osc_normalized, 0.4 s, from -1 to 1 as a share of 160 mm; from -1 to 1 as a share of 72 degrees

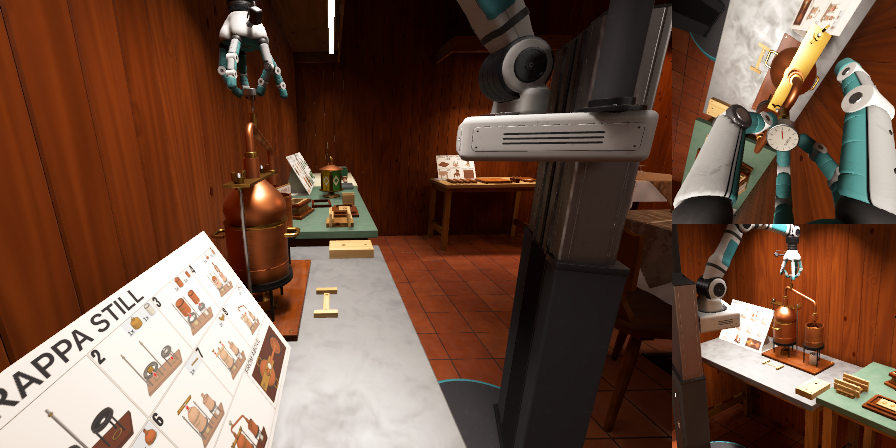R 620 206 537, -2 -1 -100, 99 -10 -2, 34, tips 0 -27 146, 89 -29 145, 14 20 147, -15 19 146, -89 -29 145. Base. Camera 189 844 425, 33 -91 -26, -94 -34 -2

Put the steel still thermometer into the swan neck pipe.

[0.004, -0.006, -0.045, -0.010, -0.002, 0.000, 0.76, 0.000, 0.000, 0.000, 0.000, 0.000, 0.000, 0.006, 0.002, 0.002, 0.000, 0.000, 0.000, 0.000, 0.000, 0.000, 0.000, 0.000, 0.000]
